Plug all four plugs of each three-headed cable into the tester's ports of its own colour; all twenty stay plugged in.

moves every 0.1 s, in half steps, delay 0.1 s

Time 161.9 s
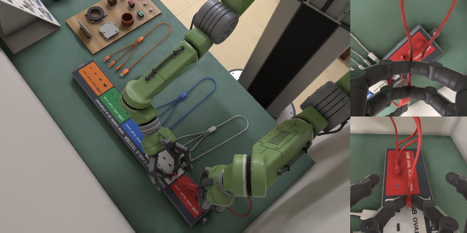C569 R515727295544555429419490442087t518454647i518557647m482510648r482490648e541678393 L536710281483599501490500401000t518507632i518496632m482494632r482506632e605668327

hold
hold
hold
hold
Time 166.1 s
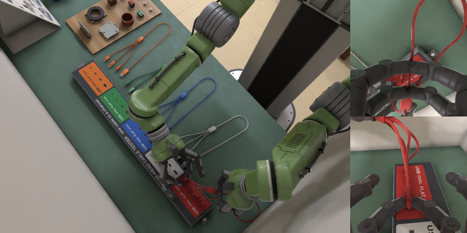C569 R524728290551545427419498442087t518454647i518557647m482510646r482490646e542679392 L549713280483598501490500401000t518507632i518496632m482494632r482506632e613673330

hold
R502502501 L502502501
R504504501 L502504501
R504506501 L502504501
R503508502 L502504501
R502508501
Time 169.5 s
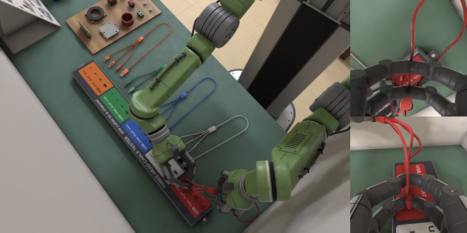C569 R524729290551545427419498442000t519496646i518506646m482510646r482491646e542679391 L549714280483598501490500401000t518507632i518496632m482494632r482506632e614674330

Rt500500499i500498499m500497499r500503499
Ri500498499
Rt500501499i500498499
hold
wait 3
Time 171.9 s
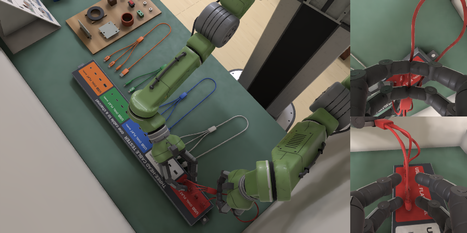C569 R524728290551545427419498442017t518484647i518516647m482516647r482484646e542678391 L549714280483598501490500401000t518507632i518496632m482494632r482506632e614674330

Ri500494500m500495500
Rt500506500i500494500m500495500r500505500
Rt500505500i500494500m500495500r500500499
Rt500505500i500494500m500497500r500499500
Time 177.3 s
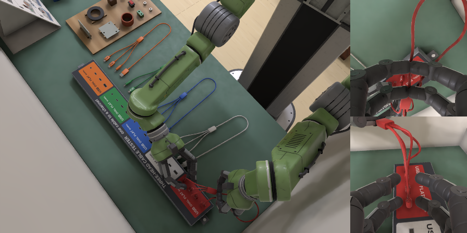C569 R523727291551545427419498442016t518484647i518516647m482516647r482484647e542679392 L549714280483598501490500401000t518507632i518496632m482494632r482506632e614674330

Rt500506500i500494500m500495500r500505500
Rt500506500i500494500m500495500r500506500
Rt500506500i500494500m500495500r500506500
Rt500506500i500494500m500499500r500501500
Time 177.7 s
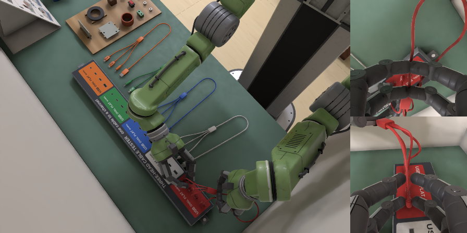C569 R523727291551545427419498442000t519492647i518508647m482511647r482489648e542679392 L549714280483598501490500401000t518507632i518496632m482494632r482506632e614674330

Rt500503498i500495497m500494497r500506497
Rt500507495i500488493m500487493r500513493
Rt500501498i500496497m500494497r500506497
Rm500495498
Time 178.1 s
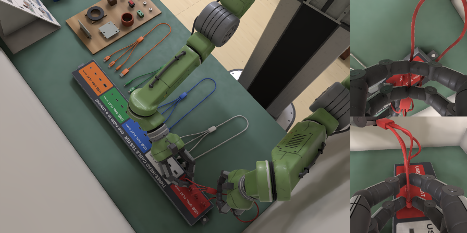C569 R523727291551545427419498442000t519494646i518506646m482510646r482490647e542679392 L549714280483598501490500401000t518507632i518496632m482494632r482506632e614674330

hold
hold
R503500500
hold
R503502500
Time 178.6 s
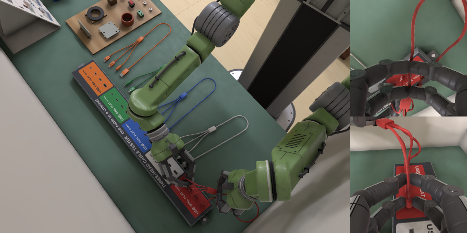C569 R523728291551545427419498442000t519493646i518506646m482511646r482490647e542679392 L549714280483598501490500401000t518507632i518496632m482494632r482506632e614674330

R503504500
R503506500
R503506500
hold
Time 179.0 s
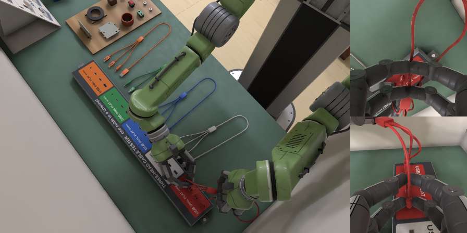C569 R524728290551545427419498442000t519493646i518506646m482511646r482490647e541679391 L549714280483598501490500401000t518507632i518496632m482494632r482506632e613674330

R502502501
hold
hold
R502502501
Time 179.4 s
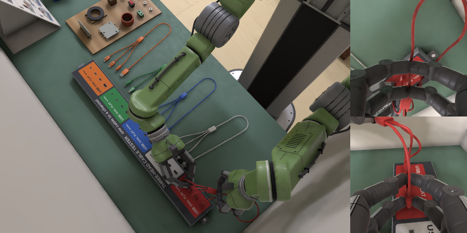C569 R524729290551545427419498442000t519493646i518506646m482511646r482490647e541679391 L549714280483598501490500401000t518507632i518496632m482494632r482506632e613674330

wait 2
R503502500
R504504501
R504508501
R504512501
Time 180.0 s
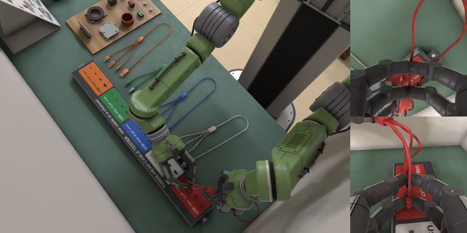C569 R524729290551545427419498442000t519493646i518506646m482511646r482490647e542679391 L549714280483598501490500401000t518507632i518496632m482494632r482506632e613674330

R504514501
R503514502
R503512502
R503510502
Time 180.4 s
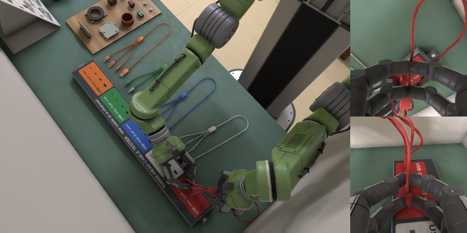C569 R524731290551545427419498442000t519493646i518506646m482511646r482490646e541679391 L549714280483598501490500401000t518507632i518496632m482494632r482506632e614674330

hold
hold
R502506501
R502500501
hold
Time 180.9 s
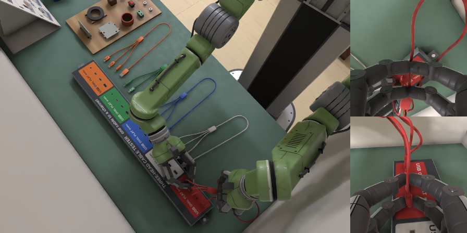C569 R524731290551545427418498442000t519493646i518506646m482511646r482490646e541679391 L549714280483598501490500401000t518507632i518496632m482494632r482506632e613674330

hold
hold
Rt500488501i500512501m500510500r500490500
Rt500479501i500511500m500509498r500491498
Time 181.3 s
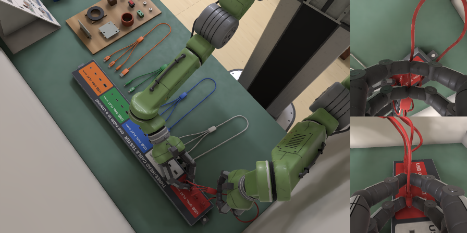C569 R524731290551545427419498442000t519493646i518506646m482511646r482490646e541679391 L549714280483598501490500401000t518507632i518496632m482494632r482506632e614674330

Rt500477502i500519505m500509498r500491498
Rt500475500i500521504m500512499r500491498
Rt500479499i500521503m500510501r500488500
Ri500517500m500507502r500483502
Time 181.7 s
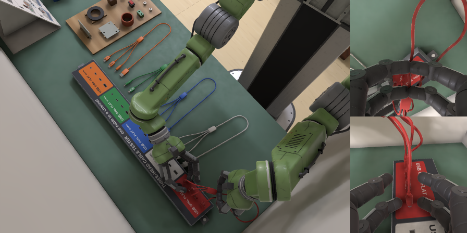C569 R524731290551545427419498442047t518464648i518527650m482523645r482481643e541679391 L549714280483598501490500401000t518507632i518496632m482494632r482506632e614674330

Ri500516499m500505502r500479503
Ri500516498m500503502r500485503
Ri500516497m500501501r500497502
Ri500514497m500501501r500509500
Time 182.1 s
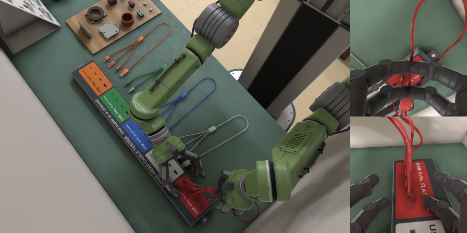C569 R524731290551545427419498442076t518454646i518546649m482528647r482461647e541679391 L549714280483598501490500401000t518507632i518496632m482494632r482506632e614674330

Ri500509498m500500501r500512500
hold
R502498501m500499500
R502490501m500500499
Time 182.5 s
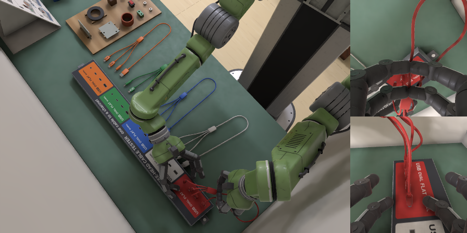C569 R524731290551545427418498442087t518454646i518557647m482527647r482472647e541679391 L549714280483598501490500401000t518507632i518496632m482494632r482506632e613674330

R502480501m500500498
R502472501m500500499
R502472504m500501500
hold
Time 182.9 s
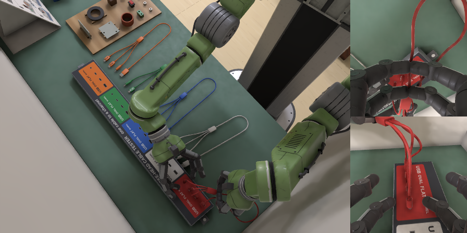C569 R524727290551545427418498442088t518454646i518557647m482527646r482473647e542679392 L549714280483598502490500401000t518507632i518496632m482494632r482506632e614674330

R502494501
hold
hold
R502492501
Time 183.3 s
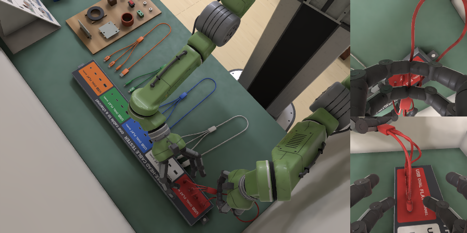C569 R524726290551545427419498442088t518454646i518557647m482528646r482473647e542678392 L549714280483598501490500401000t518507632i518496632m482494632r482506632e614674330

R501488498
R501490498
hold
hold
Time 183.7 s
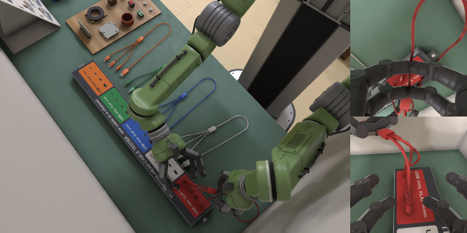C569 R524724290551545427419498442088t518454646i518557647m482528646r482473647e542678392 L549714280483598501490500401000t518507632i518496632m482494632r482506632e614674330

Rm500497500r500503500
Rm500488500r500513499
hold
Rm500488500r500513499
Rm500487498r500513498
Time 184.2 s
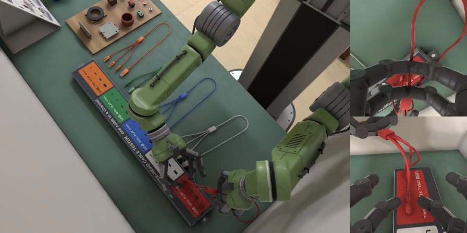C569 R524724290551545427419498442088t518454646i518557647m482517646r482485646e542678392 L549714280483598501490500401000t518507632i518496632m482494632r482506632e614674330

Rm500487498r500511498
hold
Rm500493498r500506499
Rm500490496r500509497
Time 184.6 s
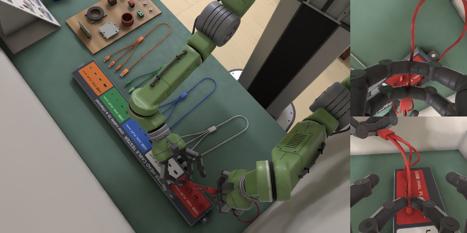C569 R524724290551545427419498442088t518454646i518557647m482508646r482492646e542678392 L549714280483598501490500401000t518507632i518496632m482494632r482506632e614674330

Rm500486495r500513496
Rm500483493r500515494
Rm500483492r500517492
Rm500481490r500519490
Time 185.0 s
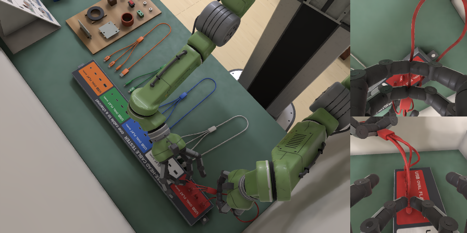C569 R524724290551545427419498442088t518454646i518557647m482507646r482492646e542678392 L549714280483598501490500401000t518507632i518496632m482494632r482506632e614674330

R502500501
R500502503
R500506503
R502508504
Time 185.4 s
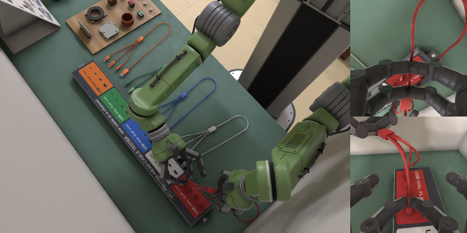C569 R524725290551545427419498442088t518454646i518557647m482504645r482495645e542678392 L549714280483598501490500401000t518507632i518496632m482494632r482506632e614674330

R503508502
Rm500500499r500500499
hold
R500504503m500499499r500501499
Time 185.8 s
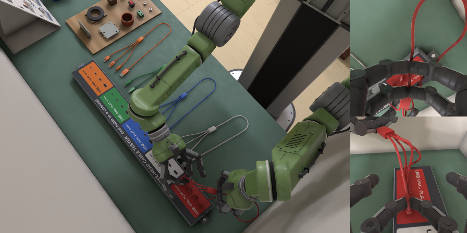C569 R524726290551545427419498442088t518454646i518557647m482506645r482494645e542678392 L549714280483598501490500401000t518507632i518496632m482494632r482506632e613674330

Rr500503499
Rm500497499r500504499
Rm500496499r500506498
Rm500495499r500507498
Rm500494499r500508497
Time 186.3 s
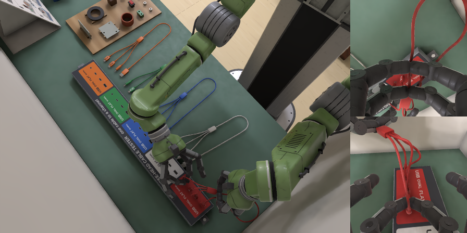C569 R524726290551545427419498442088t518454646i518557647m482505645r482495645e542678391 L549714280483598501490500401000t518507632i518496632m482494632r482506632e613674330

Rm500493498r500509496
hold
hold
hold
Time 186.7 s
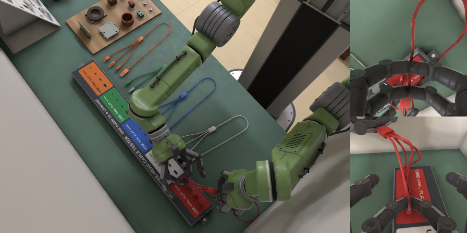C569 R524726290551545427419498442088t518454646i518557647m482505646r482496645e542678391 L549714280483598501490500401000t518507632i518496632m482494632r482506632e613674330

Rm500499498r500500499
Rm500499498
Rr500501499
Rm500497498r500502499
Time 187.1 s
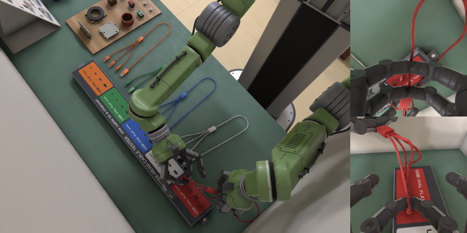C569 R524726290551545427419498442088t518454646i518557647m482506645r482494645e542678391 L549714280483598501490500401000t518507632i518496632m482494632r482506632e613674330

Rm500496498r500503499
Rm500495497r500504499
Rt500504500i500496500m500510502r500496502
R500498503t500510500i500491500m500511502r500495502
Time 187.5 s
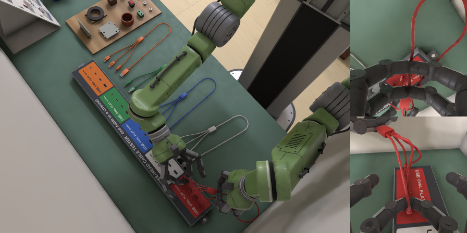C569 R524726290551545427419498442087t518455646i518557647m482507645r482494645e542678392 L549714280483598501490500401000t518507632i518496632m482494632r482506632e613674330

R502496501t500512500i500488500
R503494500t500512500i500488500
Rt500512500i500488500
Rt500512500i500488500
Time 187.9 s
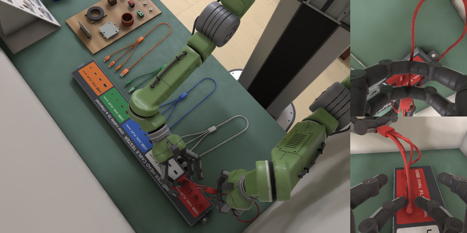C569 R524726290551545427419498442058t518469647i518543647m482516647r482490646e542678392 L548714280483598501490500401000t518507632i518496632m482494632r482506632e613674330

R503498500t500512500i500488500
Rt500511500i500488500
Rt500505500i500488500
Rt500504500i500488500
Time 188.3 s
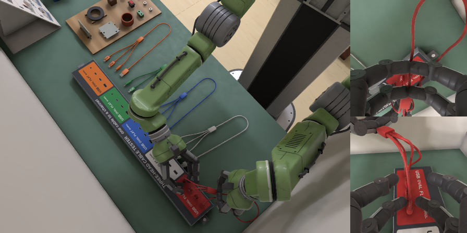C569 R524726289551545427419498442031t518483647i518529647m482516647r482490647e542678391 L549714280483598501490500401000t518507632i518496632m482494632r482506632e614674330

Ri500488500
R499500504i500498499m500497499r500497499
R496508509i500501500m500499500r500494500
R493512512i500495500
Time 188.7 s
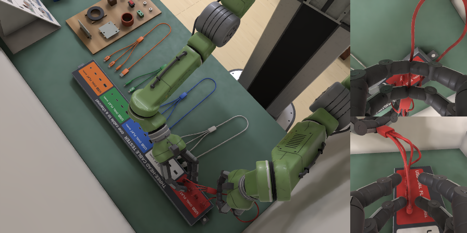C569 R524726290551545427419498442022t518484647i518522646m482515646r482488646e542678392 L549714280483598501490500401000t518507632i518496632m482494632r482506632e614674330

R494508508m500501500
Ri500494500m500501500
hold
hold
Rt500504500i500496500m500497500r500504500
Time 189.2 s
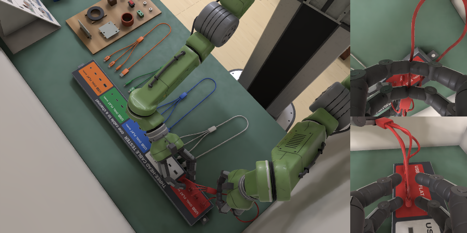C569 R523728291551545427419498442016t518484647i518516647m482516646r482484646e541679392 L549714280483598501490500401000t518507632i518496632m482494632r482506632e614674330

Rt500505500i500495500m500496500r500505500
Rt500505500i500495500m500496500
R502500501t500505500i500495500m500495500r500505500
Rt500505500i500495500m500495500r500505500
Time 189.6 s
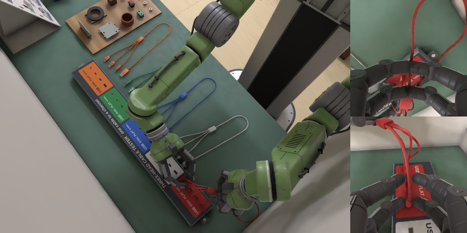C569 R523728291551545427419498442005t519490647i518511647m482512647r482488647e541679392 L549714280483598501490500401000t518507632i518496632m482494632r482506632e614674330

Rt500505500i500495500m500498500r500501500
Rt500504500i500495500m500501500
Rt500505498i500492496m500490496r500510496
Rt500516491i500476486m500473486r500527486
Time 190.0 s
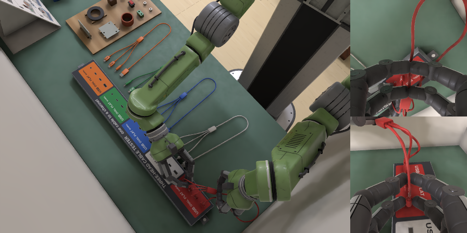C569 R523728291551545427419498442000t519494647i518507647m482511647r482489647e541679392 L549714280483598501490500401000t518507632i518496632m482494632r482506632e614674330

Rt500516490i500475485m500472485r500528485
Rt500509495i500486493m500483492r500518492
R503498500t500500499i500497498m500493497r500507497
R504498498t500499499i500499499m500495498r500505498
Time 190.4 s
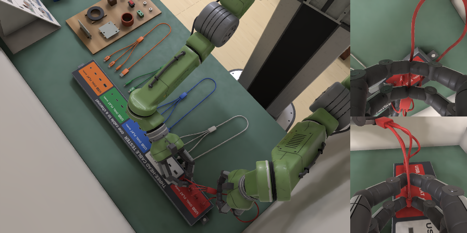C569 R523728291551545427419498442000t519494646i518506646m482510646r482490647e541679392 L549714280483598501490500401000t518507632i518496632m482494632r482506632e614674330

R505500496
R507500498i500499499
R507500498
R506502499
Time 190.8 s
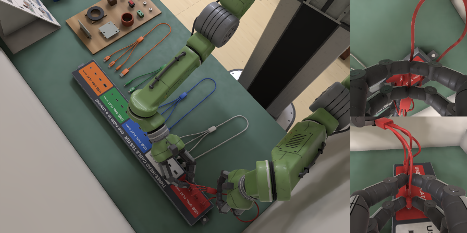C569 R524728290551545427419498442000t519493645i518507645m482511647r482490647e542679391 L549714280483598501490500401000t518507632i518496632m482494632r482506632e614674330

R503506500t500501500r500506498
R504510501i500498499
R504512501t500503499i500496498m500492497r500508497
R503514502t500517491i500477487m500473485r500528485
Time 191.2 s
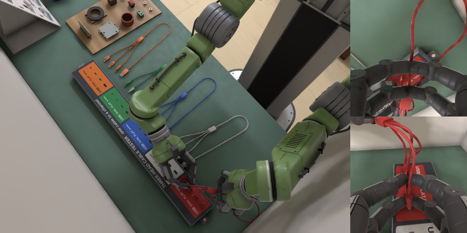C569 R524729290551545427419498442000t519493645i518507645m482511647r482490647e542679391 L549714280483598501490500401000t518507632i518496632m482494632r482506632e614674330

R503514502t500527483i500464474m500460472r500540471
R505516504t500522487i500470480m500465478r500535477
R505516504t500531478i500458465m500454463r500546462
R504518505
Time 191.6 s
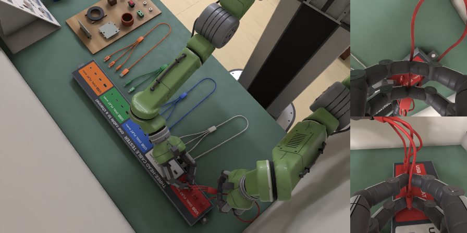C569 R524730289551545426418498442000t519496645i518505644m482510646r482492646e541679391 L549714280483598501490500401000t518507632i518496632m482494632r482506632e613674330

hold
Rr500545463
Rt500530478
hold
Rt500526481i500462470m500458468r500542468
Rt500520486i500469479m500464477r500536477
Rt500514491i500478486m500472484r500528484
Rt500507495i500487493m500480491r500520491
R502516507t500501499i500497498m500490496r500510496
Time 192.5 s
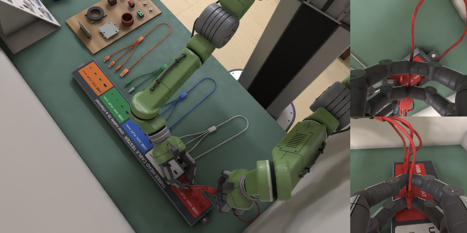C569 R524730290551545426418498442000t519495644i518505644m482510646r482492646e541679391 L549714280483598501490500401000t518507632i518496632m482494632r482506632e613674330

R501516508t500499500i500499500m500493498r500507498
R501516508t500514492i500480488m500473485r500526485
R502514507t500527483i500464473m500458470r500541470
R502516507t500531478i500460465m500453462r500546461
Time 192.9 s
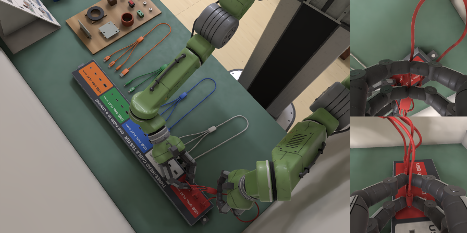C569 R524731290551545426418498442000t519494644i518504644m482510646r482491646e541680391 L549714280483598501490500401000t518507632i518496632m482494632r482506632e613674330

Rt500529479i500462467m500454463r500545463
Rt500523484i500468476m500461472r500539472
Rt500516489i500476483m500468480r500532480
Rt500509494i500484491m500476488r500524488
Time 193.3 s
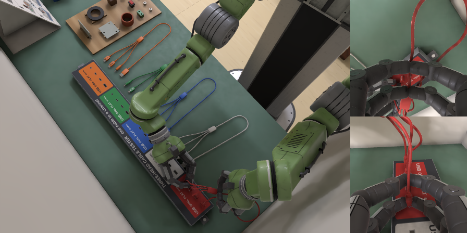C569 R524731290551544426418498442000t519495644i518504643m482510646r482492646e541680391 L549714280483598501490500401000t518507632i518496632m482494632r482506632e613674330

Rt500503498i500494497m500485494r500515494
Rt500496501i500504502m500495499r500505499
Rt500496501i500505502
hold
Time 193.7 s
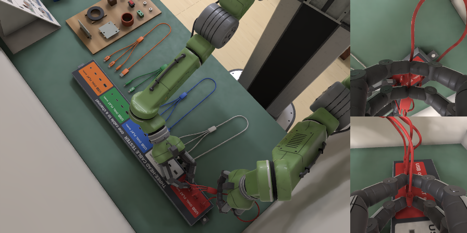C569 R524731290551544426418498442000t519492644i518506644m482511647r482491646e541680391 L549714280483598501490500401000t518507632i518496632m482494632r482506632e613674330

Rt500505498i500493497m500486494r500513495
Rt500520489i500473483m500467480r500531481
Rt500531479i500460467m500454463r500545464
Rt500526483i500465472m500456467r500543467
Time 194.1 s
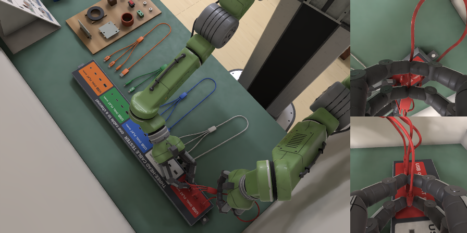C569 R524731290551544426418498442000t519494643i518504643m482510646r482491646e541680391 L549714280483598501490500401000t518507632i518496632m482494632r482506632e613674330

Rt500519488i500473481m500464476r500536476
Rt500512493i500481489m500471484r500528484
Rt500505497i500490495m500480491r500520491
Rt500498500i500500501m500489496r500510496
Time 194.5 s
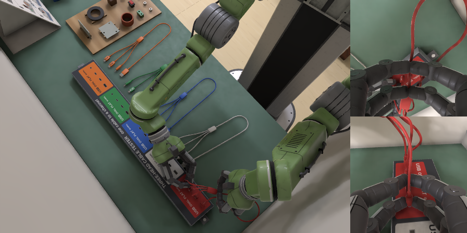C569 R524731290551544426418498442000t519494643i518504643m482510646r482491646e541680391 L549714280483598501490500401000t518507632i518496632m482494632r482506632e613674330

R502512507t500497500i500502500m500491496r500509496
R501508506t500492501i500508502m500496498r500502498
R502504504t500488502i500514503m500503499r500496500
R502502504t500489503i500514504m500505500r500493501
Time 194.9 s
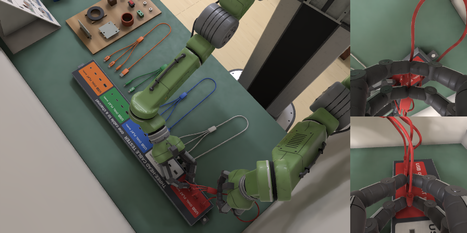C569 R524731290551545426418498442005t519488644i518509644m482511646r482490646e541679391 L549714280483598501490500401000t518507632i518496632m482494632r482506632e613674330

R503498502t500494502i500509502m500505500r500493501
R502494501t500499501i500503501m500505501r500493502
R500488503t500501500m500502500r500494501
R500478503t500502500i500499499r500498500
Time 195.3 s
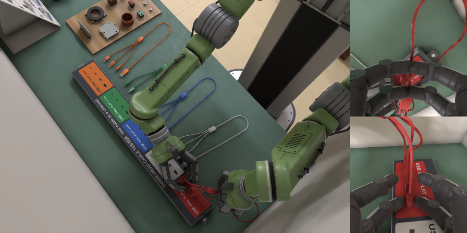C569 R524730290551545427419499442024t519480646i518520647m482516646r482484647e541679391 L548714280483598501490500401000t518507632i518496632m482494632r482506632e613674330

R500478503i500498500m500499500r500501500
Rt500502501
hold
Ri500499500
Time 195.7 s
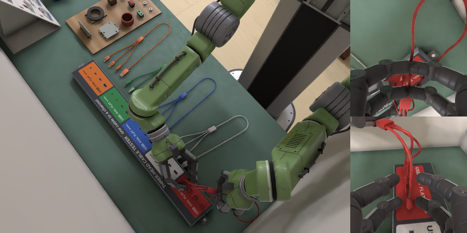C569 R524727290551545427418498442020t519482646i518518647m482516646r482484647e542679392 L549714280483598501490500401000t518507632i518496632m482494632r482506632e614674330

Rt500501500i500499500
R500496500
R499490502t500501500i500498500
R499488502
hold
